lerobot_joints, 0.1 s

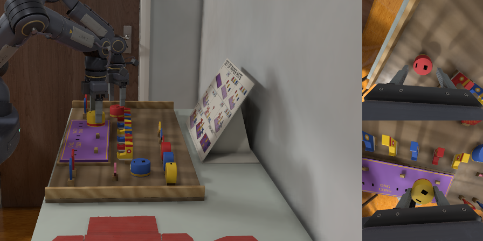R joints 7 41 41 100 -47 68 39, 445 -75 131, -1 0 -100, 28 -96 0, 55. L joints -1 38 -19 89 -10 50 23, 509 320 75, 0 0 -100, 50 -86 0, 74. Torso joints 513. Base. Camera 515 -1694 631, 12 95 -30, 99 -11 4
{"right_j1.pos": 6.5, "right_j2.pos": 41.2, "right_j3.pos": 40.6, "right_j4.pos": 99.6, "right_j5.pos": -47.2, "right_j6.pos": 68.0, "right_j7.pos": 39.3, "right_grip.pos": 50, "left_j1.pos": -1.2, "left_j2.pos": 37.6, "left_j3.pos": -19.1, "left_j4.pos": 88.8, "left_j5.pos": -10.1, "left_j6.pos": 50.3, "left_j7.pos": 22.6, "left_grip.pos": 67, "t1.pos": 513.0, "forward.pos": 0.0, "left.pos": 0.0, "turn_left.pos": 0.0}

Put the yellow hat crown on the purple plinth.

{"right_j1.pos": 0.8, "right_j2.pos": 48.3, "right_j3.pos": 41.6, "right_j4.pos": 95.9, "right_j5.pos": -50.3, "right_j6.pos": 68.9, "right_j7.pos": 31.2, "right_grip.pos": 47, "left_j1.pos": -1.2, "left_j2.pos": 37.6, "left_j3.pos": -19.1, "left_j4.pos": 88.8, "left_j5.pos": -10.1, "left_j6.pos": 50.4, "left_j7.pos": 22.6, "left_grip.pos": 67, "t1.pos": 512.4, "forward.pos": 0.0, "left.pos": -0.2, "turn_left.pos": 0.0}
